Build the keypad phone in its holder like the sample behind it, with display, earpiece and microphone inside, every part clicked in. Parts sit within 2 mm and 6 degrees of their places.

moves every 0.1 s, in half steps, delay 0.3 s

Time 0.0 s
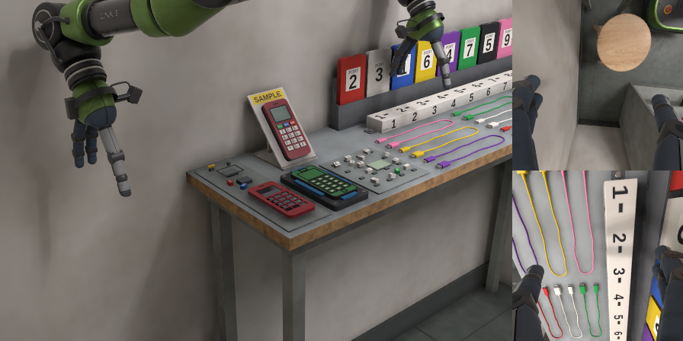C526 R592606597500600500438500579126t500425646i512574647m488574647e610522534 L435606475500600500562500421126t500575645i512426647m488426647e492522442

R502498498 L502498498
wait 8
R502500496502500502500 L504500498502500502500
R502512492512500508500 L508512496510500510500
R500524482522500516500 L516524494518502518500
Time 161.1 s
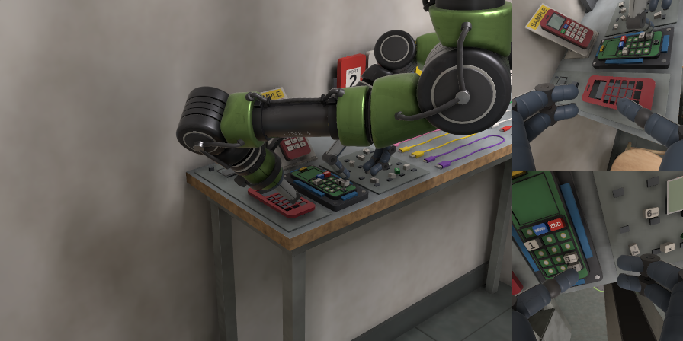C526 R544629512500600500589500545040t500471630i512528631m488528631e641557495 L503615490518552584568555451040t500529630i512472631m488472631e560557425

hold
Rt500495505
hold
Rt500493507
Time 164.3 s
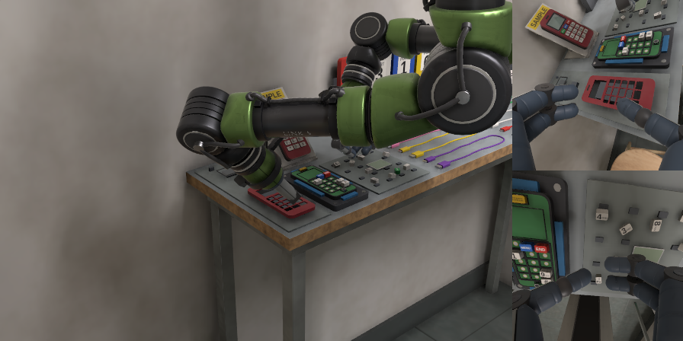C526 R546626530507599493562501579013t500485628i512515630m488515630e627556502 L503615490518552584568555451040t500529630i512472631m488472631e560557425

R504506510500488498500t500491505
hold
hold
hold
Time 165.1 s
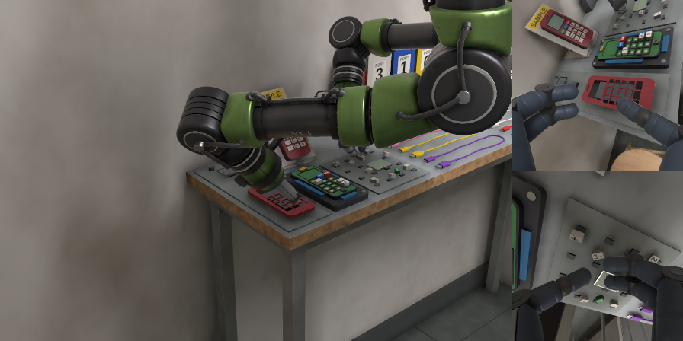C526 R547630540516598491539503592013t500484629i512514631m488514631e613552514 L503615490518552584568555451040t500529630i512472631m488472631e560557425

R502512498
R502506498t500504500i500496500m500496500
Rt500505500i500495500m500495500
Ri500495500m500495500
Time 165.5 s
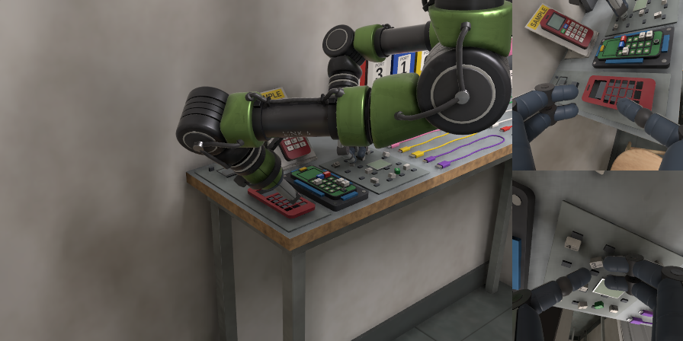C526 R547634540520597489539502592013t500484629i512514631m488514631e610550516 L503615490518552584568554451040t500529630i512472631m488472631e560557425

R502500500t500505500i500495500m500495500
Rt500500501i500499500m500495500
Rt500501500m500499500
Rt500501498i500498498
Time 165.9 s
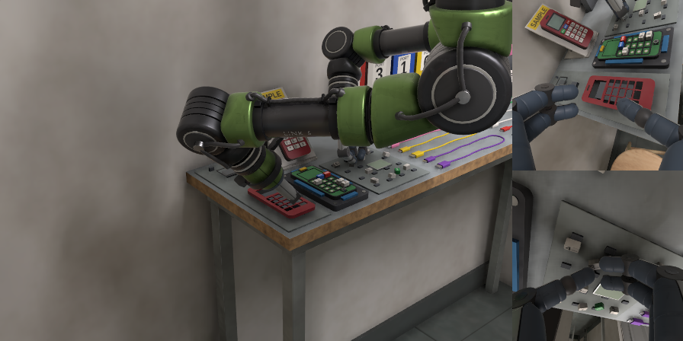C526 R547635540520597489539502592004t500489629i512510631m488510631e609550516 L503615490518552584568555451040t500529630i512472631m488472631e560557425

R502492498m500501499
R500484496500502500500t500503499i500497499
R492470482500516500500
R482464464500534500500
R470464440502554500500
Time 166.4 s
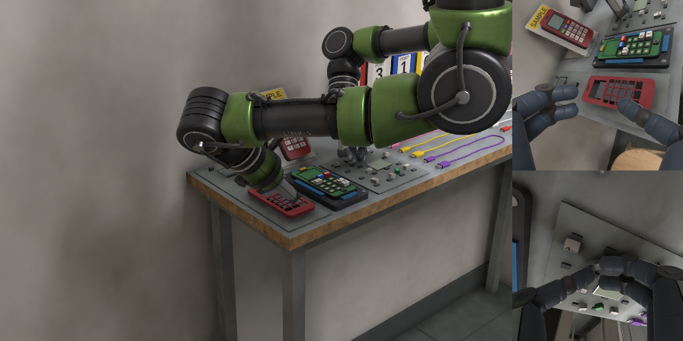C526 R547634540520597489540502592003t500489629i512510631m488507630e609550516 L503615490518552584568555451040t500529630i512472631m488472631e560557425

R458470420500568500500
R452480408500576498500
R450490408498576498500
R458500424500562500500
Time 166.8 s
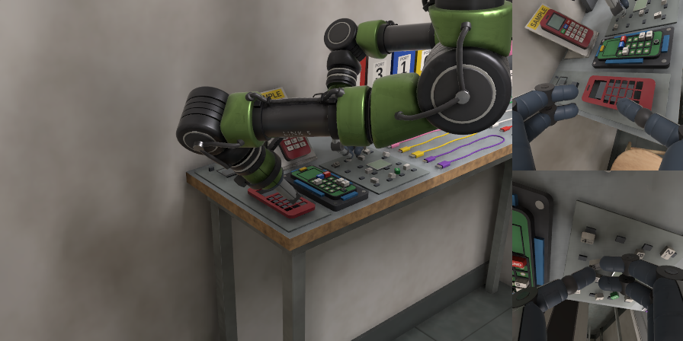C526 R544629535518597486555501584003t500489630i512511632m488507630e614552512 L503615490518552584568555451040t500529630i512472631m488472631e560557425

R470506444500546502500
R486506468500526502500
hold
R500500496
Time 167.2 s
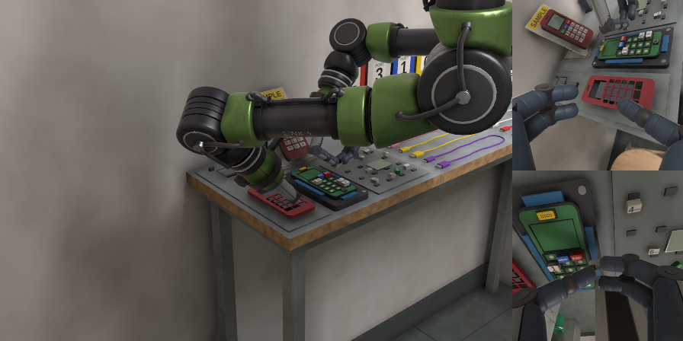C526 R535627520512597480585500553003t500489630i512511632m488507630e620555505 L503615490518552584568555451040t500529630i512472631m488472631e560557425

hold
hold
R502506500500498500500
R502512502
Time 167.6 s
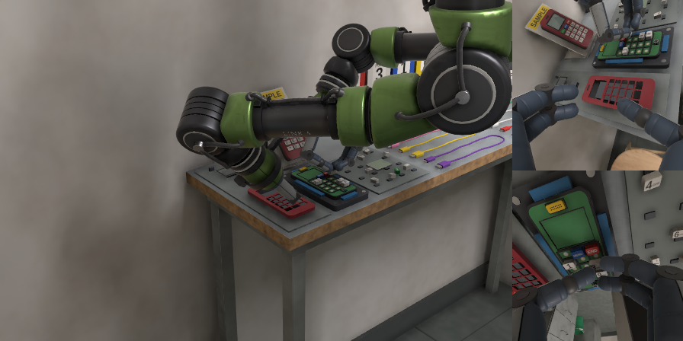C526 R533628516509597479590501543003t500489630i512511632m488507630e622555503 L503615490518552584568555451040t500529630i512472631m488472631e560557425

R502514502500496500500
R500510502t500501499
Ri500499500
Rt500499500i500501500m500501500
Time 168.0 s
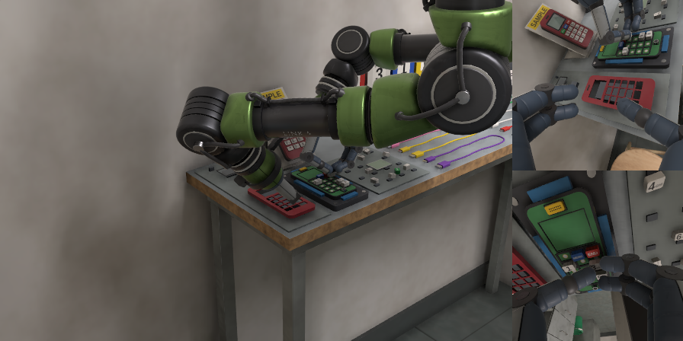C526 R533629516510597479590501544003t500489630i512511632m488507630e621555503 L503615490518552584568555451040t500529630i512472631m488472631e560557425

Rt500498500i500503500m500503500
Rt500496500i500504500m500504500
Rt500495500m500505501
Rt500497500i500502499m500504501
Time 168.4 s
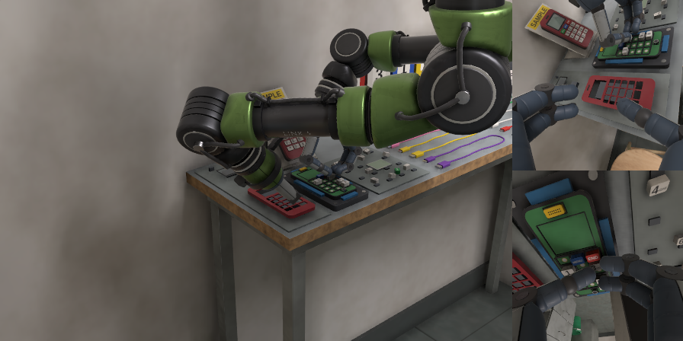C526 R533630516510597479589501545004t500489630i512511632m488508630e620555503 L503615490518552584568555451040t500529630i512472631m488472631e560557425

hold
R502498498t500497500i500503499m500505500
R502492498t500489500i500511500m500513500
R504486500502500502500t500487500i500513500m500514500
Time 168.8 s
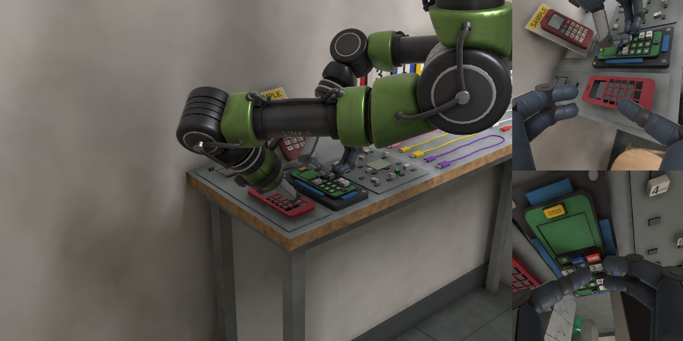C526 R533630516510597479589501545012t500484630i512515631m488513630e620555503 L503615490518552584568555451040t500529630i512472631m488472631e560557425

R514482506514500506500
R526482512528500512500
R532486516534500516500
R530488516530500514500
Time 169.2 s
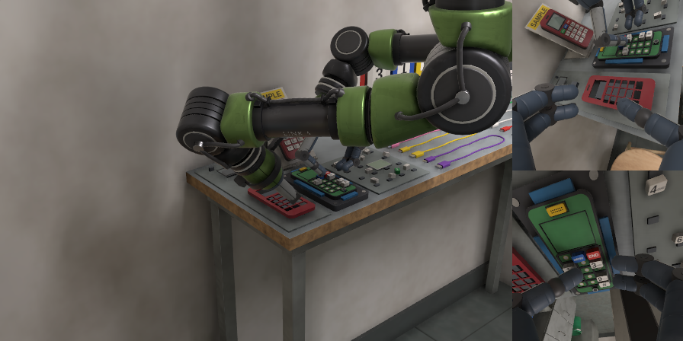C526 R533629516509597480589501545034t500474630i512525631m488525631e621555503 L503615490518552584568555451040t500529630i512472631m488472631e560557425

R520494510520500510500
hold
hold
hold
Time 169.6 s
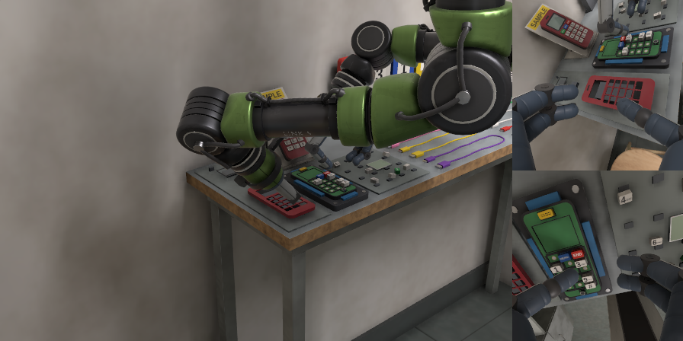C526 R538626519501600497589500545040t500471630i512528631m488528631e631557499 L503615490518552584568555451040t500529630i512472631m488472631e560557425

hold
R504510500
R508520500
R506526500
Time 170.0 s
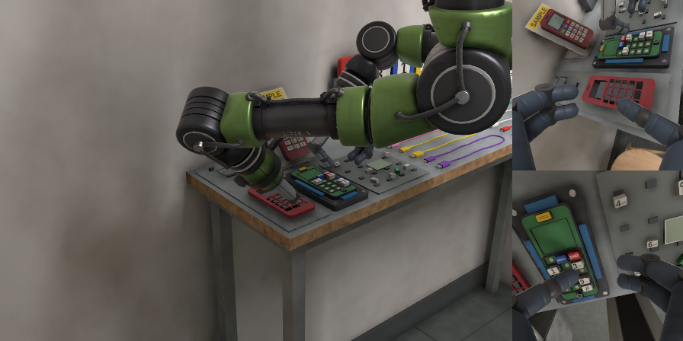C526 R538627520500600500589500545040t500471630i512528631m488528631e634557498 L503615490518552584568554451040t500529630i512472631m488472631e560557425

R504524500
R502526500
R504530500t500499500
R506530500t500497502
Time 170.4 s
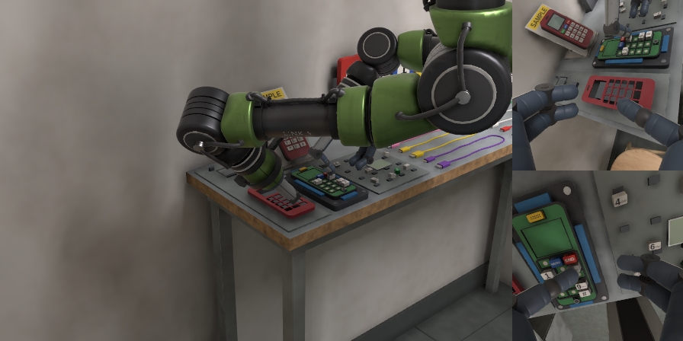C526 R538630520500600500589500545039t500472629i512528631m488528631e633557498 L503615490518552584568555451040t500529630i512472631m488472631e560557425

Rt500495504
Rt500493506
Rt500492507
Rt500491507
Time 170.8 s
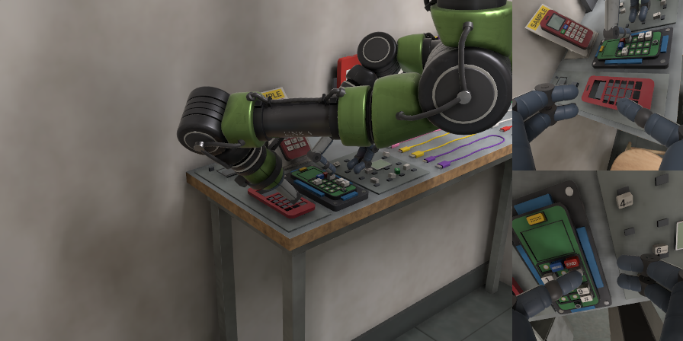C526 R538631520498600499589502545035t500476625i512528631m488528631e633557498 L503615490518552584568555451040t500529630i512472631m488472631e560557425

R508520500t500490508
R508502500t500489508
R508484504t500496506i500495500m500496500
R508476518504498498500t500508503i500488500m500488500
R504478538506496506500t500512500i500488500m500488500
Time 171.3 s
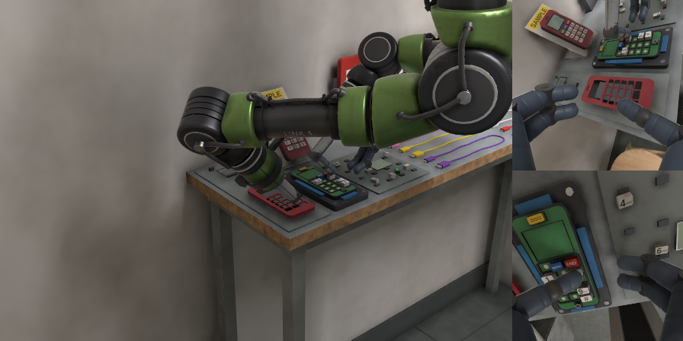C526 R538631520497600499589503545036t500475626i512528631m488528631e633557498 L503615490518552584568555451040t500529630i512472631m488472631e560557425

R504486562508492514500t500506497i500497499m500497499
R506498576510490518500t500514491i500489495m500490495
R508512568508490516500t500504498i500497499m500497499
R506518550506494512500t500511495i500491497m500491497
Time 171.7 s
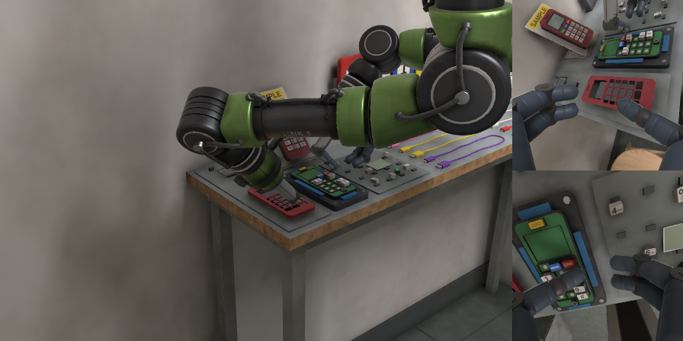C526 R538628524496600501589503546020t500481630i512518631m488518631e634557498 L503615490518552584568554451040t500529630i512472631m488472631e560557425

R502514526504496508500t500496504i500501502m500501502
Ri500502502
hold
Rm500501501
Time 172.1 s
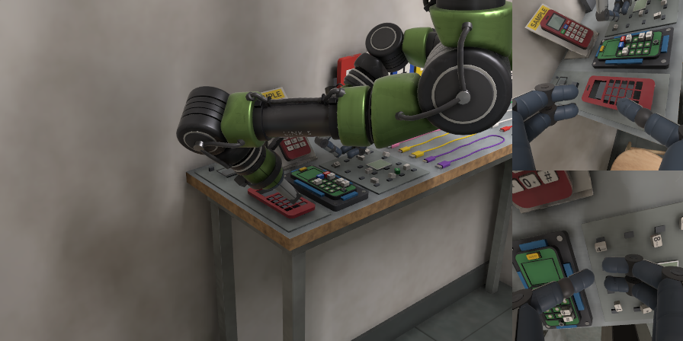C526 R539629535488599504586508551007t500489626i512512629m488513628e634557499 L503615490518552584568555451040t500529630i512472631m488472631e560557425

hold
R502502500
R502510502504502502500
R500520504506504502500
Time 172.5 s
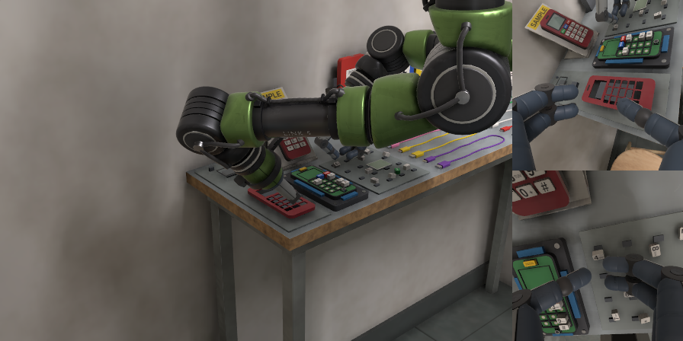C526 R539630536486599505585509552013t500485629i512514630m488514630e634557499 L503615490518552584568555451040t500529630i512472631m488472631e560557425

R500524504506504502500
R498522502504502502500
R498514502
R500508500t500504500i500496500m500496500
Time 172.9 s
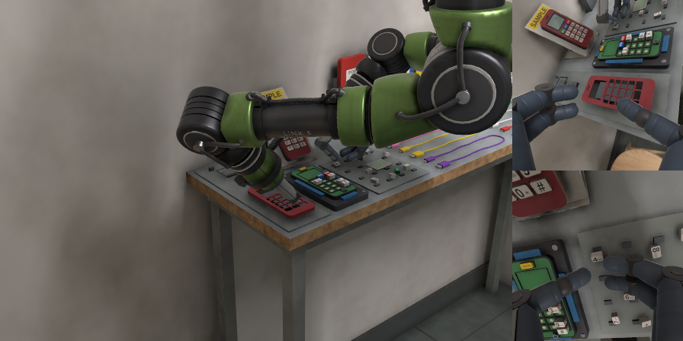C526 R539632537485599508586509551013t500484629i512514630m488514630e634557499 L503615490518552584568555451040t500529630i512472631m488472631e560557425

Ri500495500
Rt500505500i500495500m500495500
Rt500505500i500495500m500495500
Rt500502500i500498500m500495500
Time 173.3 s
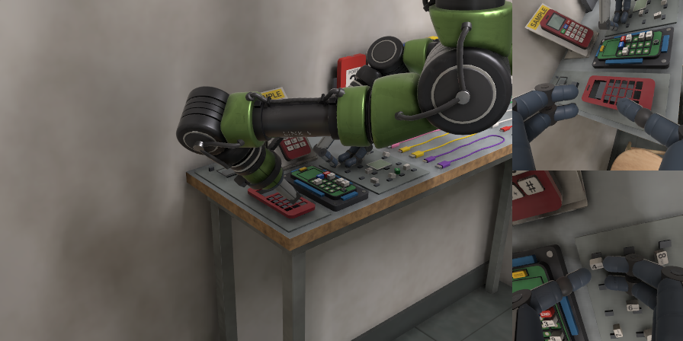C526 R538635537485598509586509550011t500485629i512514631m488514630e633557499 L503615490518552584568555451040t500529630i512472631m488472631e560557425

Rt500499499i500500499m500495500
Rt500502499i500498499m500500499
Ri500498499m500502500
hold
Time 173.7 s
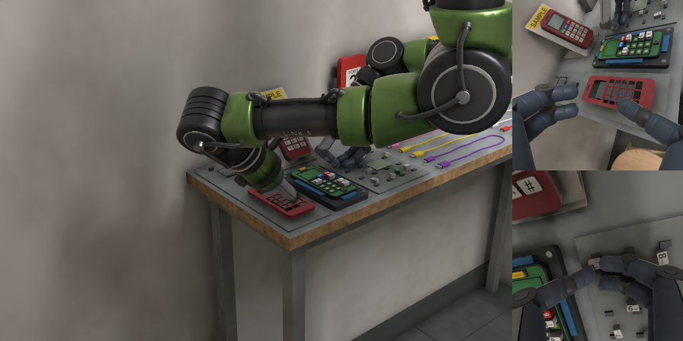C526 R538635537485598509586509550003t500489630i512510632m488508630e633557499 L503615490518552584568555451040t500529630i512472631m488472631e560557425

R502492498
R502484494t500502499
R496470478490502492500
R486462458480504482500
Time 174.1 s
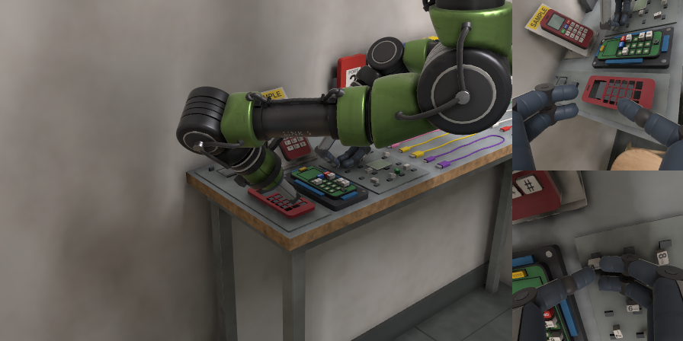C526 R538635537485598509586509550003t500489630i512510631m488507630e633557499 L503615490518552584568555451040t500529630i512472631m488472631e560557425

R472460432466506472500
R464466412458506464500
R458476398452506462500
R458488396452506462500
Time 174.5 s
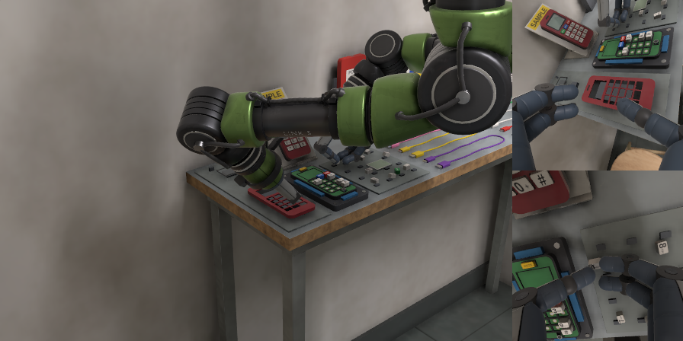C526 R538631534489599504587508549003t500489630i512510631m488508630e633557499 L503615490518552584568555451040t500529630i512472631m488472631e560557425

R466498412460506470500
R478504436470504478500
R490504464482502488500
hold
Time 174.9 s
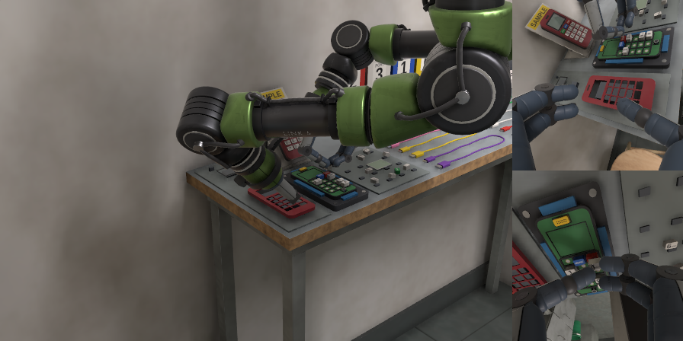C526 R531627517510597478590500545003t500489630i512510631m488508630e619555504 L503615490518552584568555451040t500529630i512472631m488472631e560557425

hold
hold
hold
hold
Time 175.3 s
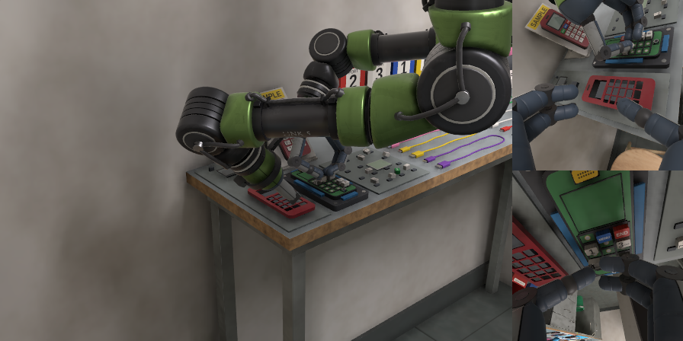C526 R528627508520592465590497543003t500489630i512510631m488508630e611552506 L503615490518552584568555451040t500529630i512472631m488472631e560557425

R502506500
R502512498500498500500
R502514498
R502510498500498500500i500498499
Rt500501500i500499500
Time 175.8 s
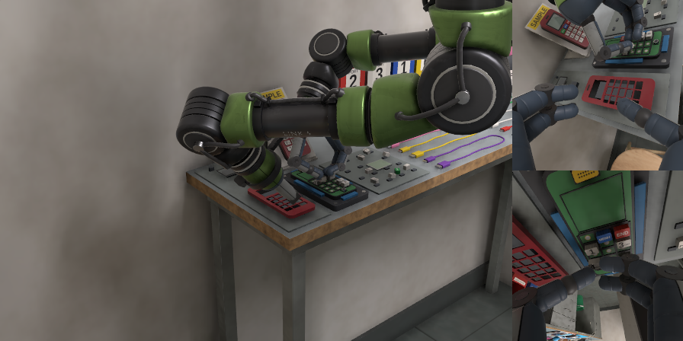C526 R528628508520592465590497543003t500489630i512510631m488508630e611552506 L503615490518552584568555451040t500529630i512472631m488472631e560557425

Rt500499500i500501500m500501500
Rt500497500i500502500m500503500
Rt500496500i500504500m500504500
Rt500496500m500505500
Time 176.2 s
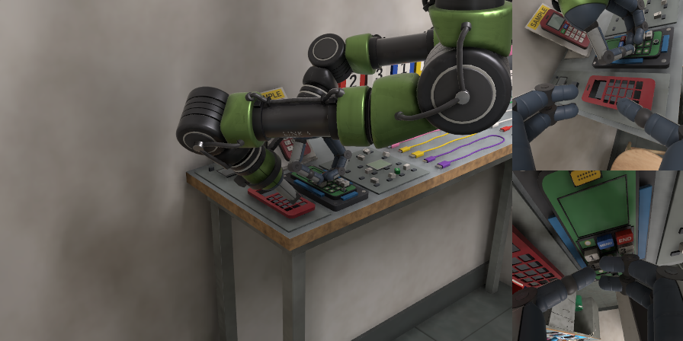C526 R528630508520591465590497544003t500489630i512511631m488508630e610552506 L503615490518552584568555451040t500529630i512472631m488472631e560557425

Ri500502499m500504500
hold
Rt500497499i500503499m500504500
R502492500t500489500i500512500m500512501
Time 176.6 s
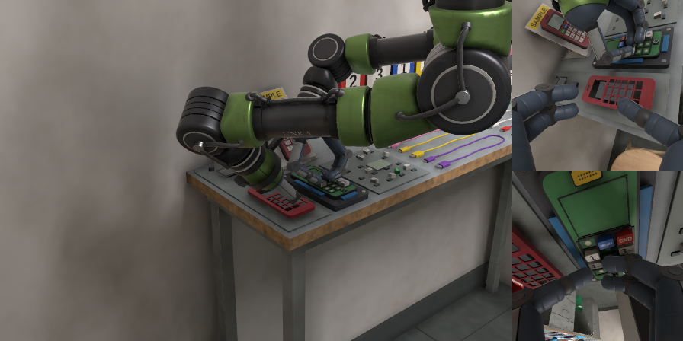C526 R528630508520591465590497544010t500485630i512514632m488512630e610552506 L503615490518552584568555451040t500529630i512472631m488472631e560557425

R504486500504500504500t500487500i500513500m500514500
R514482506526500514500
R526484512548500526500m500505500
R532486514556500532500
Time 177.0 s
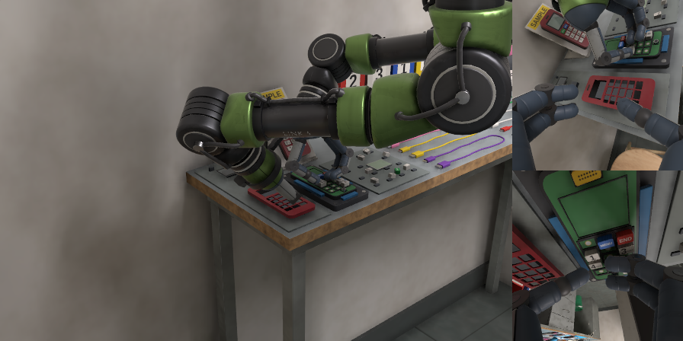C526 R528629508520591465590497544020t500481630i512518631m488518631e610552506 L503615490518552584568555451040t500529630i512472631m488472631e560557425

R530488514550500530500
R520492510532500520500
hold
hold
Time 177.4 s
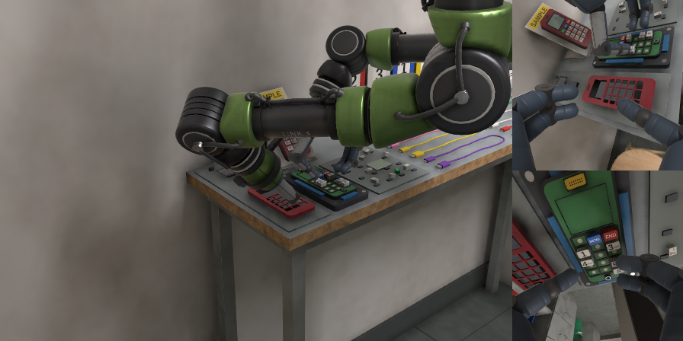C526 R532627511506599490590499544040t500471630i512528631m488528631e628556499 L503615490518552584568555451040t500529630i512472631m488472631e560557425

hold
hold
R504510500
R508520500
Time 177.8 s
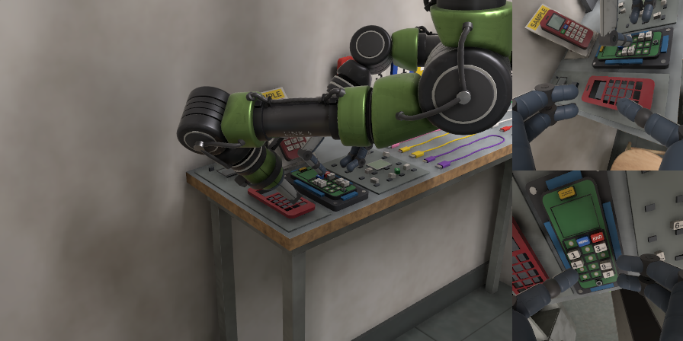C526 R533626512500600500590500544040t500471630i512528631m488528631e631557498 L503615490518552584568555451040t500529630i512472631m488472631e560557425

R508526502
R504526502
R502526500
R504530500
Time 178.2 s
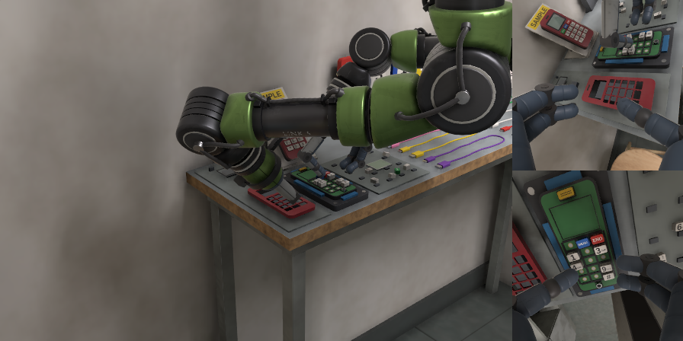C526 R533628512500600500590500544040t500471630i512528631m488528631e631557498 L503615490518552584568555451040t500529630i512472631m488472631e560557425

R506528498502500498500
R508526500t500495504
Rt500494505
R510522500t500493506
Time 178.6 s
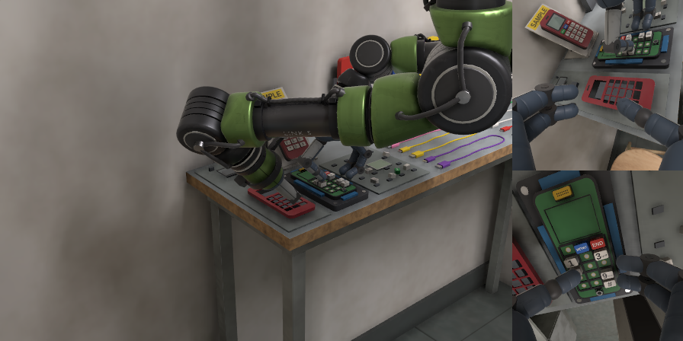C526 R533631512499600499590502544036t500474627i512528631m488528631e631557498 L503615490518552584568555451040t500529630i512472631m488472631e560557425

Rt500492507
R510518500t500491507
R510502500t500490508
R510484500502496496500t500497506i500496500m500496500
R510482502506476506500t500509503i500488500m500488500
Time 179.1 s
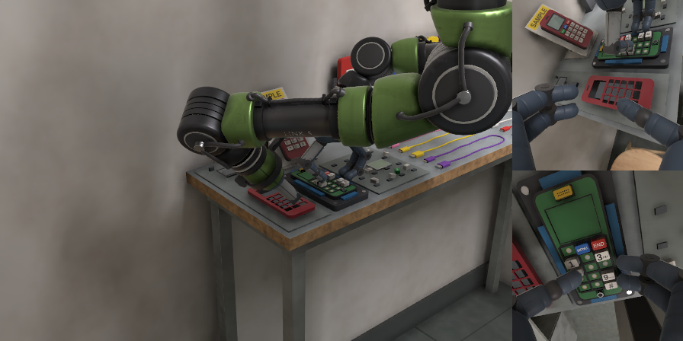C526 R533631512497600500590502544035t500475626i512528631m488528631e631557498 L503615490518552584568555451040t500529630i512472631m488472631e560557425

R512484504510452520500t500513500i500488500m500488500
R516486506516424528500t500506497i500497499m500497499
R518490508522408530500t500515490i500490495m500490495
R518492512526398526500t500505498i500498499m500497499
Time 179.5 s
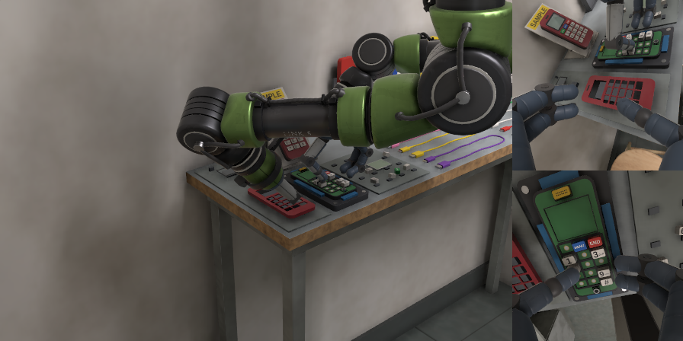C526 R534629513496600501586503550027t500477631i512521631m488521631e634557497 L503615490518552584568554451040t500529630i512472631m488472631e560557425

R518496514528396522500t500511494i500491497m500491497
R516496514532394516500t500496504i500500502m500501502
R516496514534396512500t500495504i500501502
R516496512538396508500
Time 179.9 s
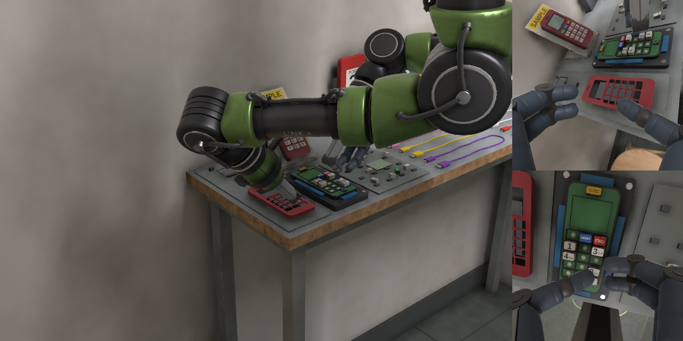C526 R536628514479598506553506584007t500489625i512514628m488513628e637557496 L503615490518552584568555451040t500529630i512472631m488472631e560557425

R518498512540398504500m500501501
R516498512542400500500
R516498514542402498500
R516498514544402494500
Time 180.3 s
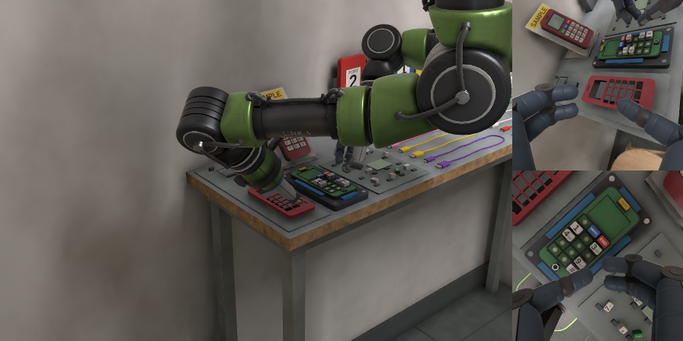C526 R538627517466594508493489599010t500486629i512513630m488514630e635557497 L503615490518552584568554451040t500529630i512472631m488472631e560557425

R516500514544402492500
R516500514544402488500
R516500514544404486500
R516500512544404484500
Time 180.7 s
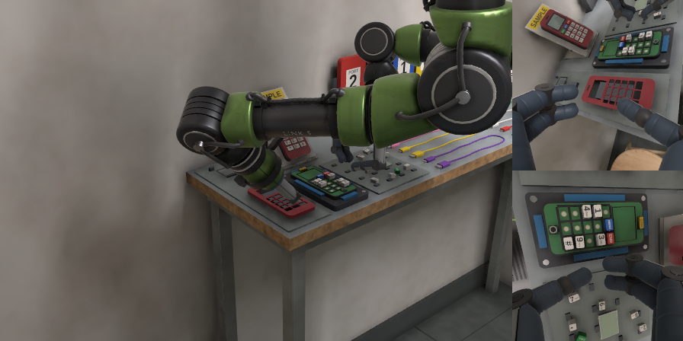C526 R541627520460591509439466572012t500485629i512514630m488514630e633557498 L503615490518552584568555451040t500529630i512472631m488472631e560557425

R516500512544404482500
R516500514542402478500
R516500514542402476500
R516502514540402476500
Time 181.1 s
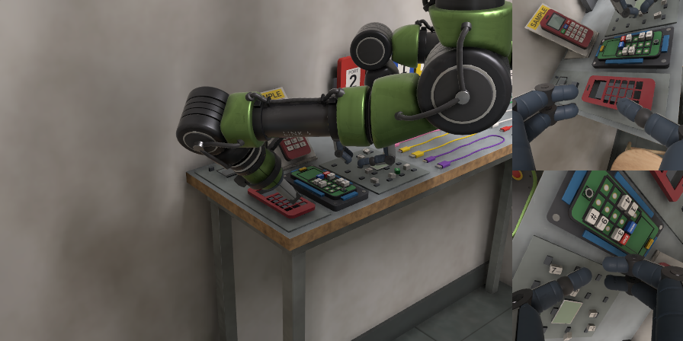C526 R544627522461592510410460515012t500485629i512514630m488514630e632557497 L503615490518552584568555451040t500529630i512472631m488472631e560557425

R516502514536402474500
R514502514534400472500
R514502514530398470500
R514504514526398470500
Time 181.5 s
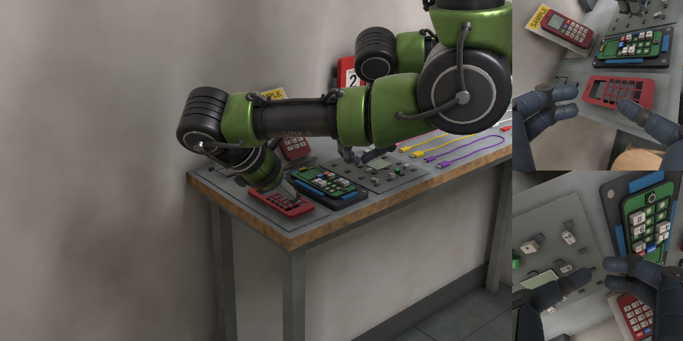C526 R546627525467594512415476453012t500485629i512514630m488514630e634557496 L503615490518552584568555451040t500529630i512472631m488472631e560557425

R514506514522396468500
R516508514516396466500
R514508514510398464500
R512506512504416466500
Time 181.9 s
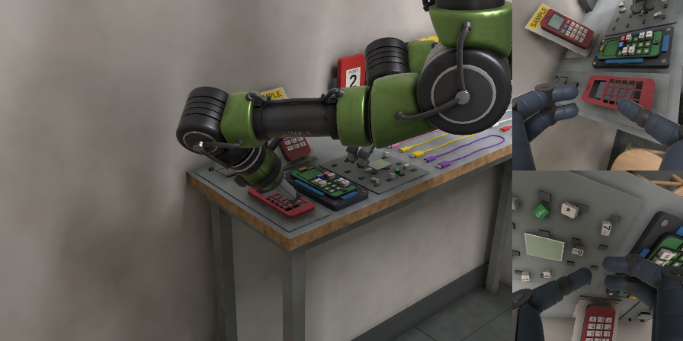C526 R548628528476596512457500410012t500485629i512514630m488514630e638557496 L503615490518552584568555451040t500529630i512472631m488472631e560557425

R508506508500438472500
R504502504498464482500
hold
hold
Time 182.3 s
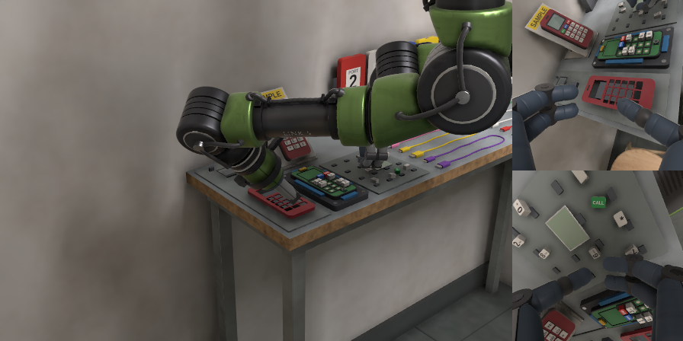C526 R551630530493599508522509403012t500485629i512514630m488514630e642557495 L503615490518552584568555451040t500529630i512472631m488472631e560557425

hold
hold
R504512498500498500500
R504522498500496500500
